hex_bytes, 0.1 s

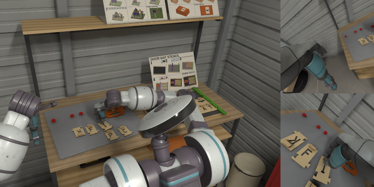R -196 982 1235, 1 100 0, -63 0 78, 6, tips 21 44 153, 29 70 155, 6 71 154. L -431 719 796, -1 100 0, 66 0 -75, 119, tips 21 14 152, 30 -130 154, 6 -130 154. Base. Camera 1021, 3 53 85, 100 -6 0

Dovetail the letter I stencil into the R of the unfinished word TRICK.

7C67FD72A800800800FFF80080C807800800800800800800800800800800800800000800800800800800800800800800800800800
